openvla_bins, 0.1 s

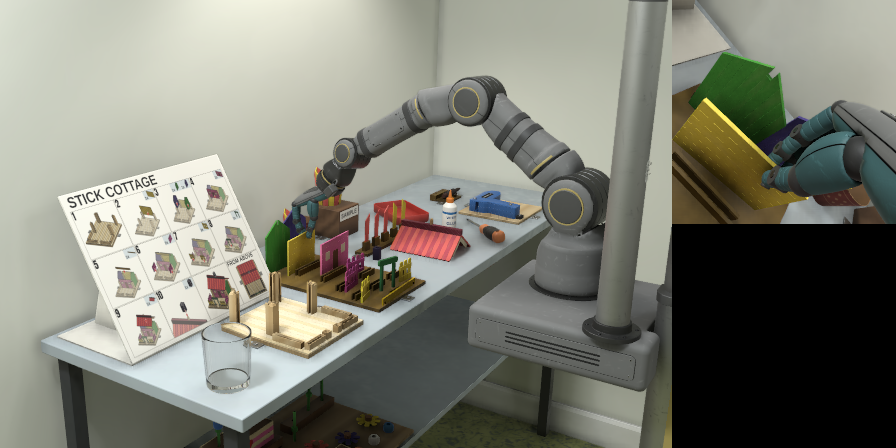R -65 19 1850, 0 95 30, -88 -15 46, 0, tips 12 34 105, 18 47 106, 3 47 106. Base. Camera 653, 0 -95 -30

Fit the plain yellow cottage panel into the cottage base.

128 125 127 128 128 128 0 128 128 128 128 128 128 128 128 128 128 128 128
